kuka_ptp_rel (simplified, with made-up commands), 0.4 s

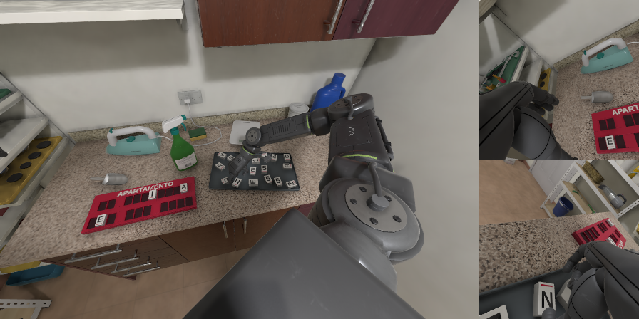R joints 87 72 -120 98 130 -44 -86, 414 -309 958, 0 1 -100, 10 99 1, 32, tips 13 8 92, 13 70 92, 5 36 62, -8 34 55, -18 33 50. L joints 132 43 -115 105 88 -68 62, 546 164 1296, 0 0 -100, -100 0 0, 81, tips 13 10 103, 18 -89 104, 3 -90 105, -11 -90 102, -24 -88 86. Torso joints 857. Base. Head -41 48. Camera 113 -53 1525, 50 -44 -75, -66 -75 0

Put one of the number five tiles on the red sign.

R: PTP_REL {A1 -5.31, A2 10.16, A3 2.32, A4 -4.82, A5 5.74, A6 7.54, A7 2.64}
R: GRIP(32.2)
L: PTP_REL {A1 -0.07, A2 -0.08, A3 0.00, A4 -0.14, A5 0.02, A6 0.03, A7 -0.07}
